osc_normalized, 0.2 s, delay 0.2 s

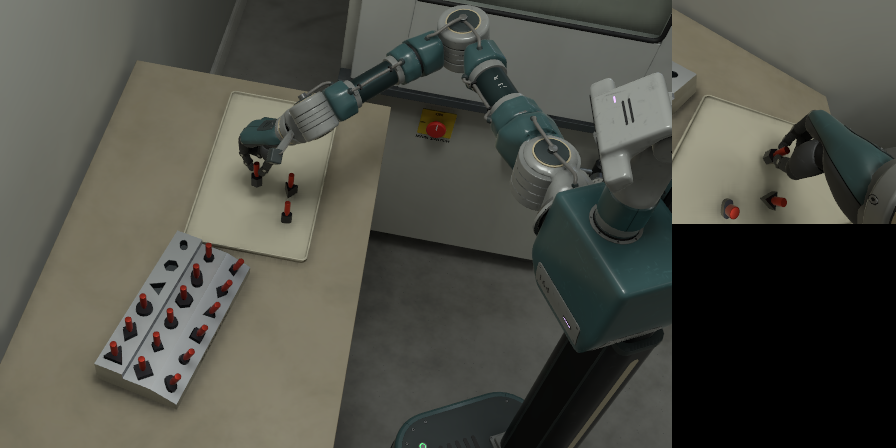R 436 -528 894, 0 -1 -100, 65 -76 0, 0, tips 15 36 124, 16 59 125, 7 44 66, -10 41 59, -22 41 53. Base. Camera 803 566 2213, -28 -55 -79, -94 34 10

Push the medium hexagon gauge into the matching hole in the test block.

[0.242, 0.178, 0.038, 0.003, 0.002, 0.122, 1.00, 0.000, 0.000, 0.000, 0.000, 0.000, 0.000, 0.000, 0.000, 0.000, 0.000, 0.000, 0.000, 0.000, 0.000, 0.000, 0.000, 0.000, 0.000]
